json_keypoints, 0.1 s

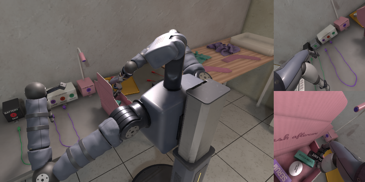R 468 46 912, 0 0 -100, 85 53 0, 17, tips 16 32 123, 23 64 125, 7 65 125, -10 43 56, -22 41 51. L 414 449 1005, 0 0 -100, -100 0 0, 96, tips 15 12 123, 23 -106 124, 6 -106 125, -10 -40 66, -21 -39 60. Base. Camera -367 470 1588, 66 -47 -58, -59 -81 -2
{"right": {"points": [467.6, 46.1, 1032.1, 452.2, 36.0, 912.1, 483.6, 55.8, 912.1], "thumb": [15.7, 32.5, 123.0], "index": [23.3, 64.4, 125.0], "middle": [6.6, 64.9, 124.7], "ring": [-9.8, 42.8, 56.3], "little": [-22.1, 41.4, 50.8]}, "left": {"points": [413.8, 448.8, 1124.7, 355.8, 448.8, 1004.7, 471.8, 448.8, 1004.7], "thumb": [15.1, 12.3, 123.0], "index": [23.3, -105.5, 124.3], "middle": [5.9, -106.2, 125.3], "ring": [-10.0, -40.2, 66.5], "little": [-21.0, -39.3, 59.8]}, "base": [0.0, 0.0, 0.000]}

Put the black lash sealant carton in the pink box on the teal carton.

{"right": {"points": [452.9, 71.1, 1024.9, 442.9, 65.0, 905.0, 462.4, 76.5, 904.9], "thumb": [16.6, 40.1, 121.0], "index": [23.1, 60.2, 123.7], "middle": [6.5, 61.2, 123.5], "ring": [-9.9, 42.9, 56.2], "little": [-21.8, 41.5, 50.6]}, "left": {"points": [414.1, 448.5, 1124.4, 356.1, 448.5, 1004.4, 472.1, 448.4, 1004.4], "thumb": [15.0, 12.0, 123.1], "index": [23.1, -105.7, 124.2], "middle": [6.0, -106.2, 125.3], "ring": [-10.1, -40.4, 66.3], "little": [-21.6, -39.3, 59.5]}, "base": [-0.1, 0.0, 0.000]}
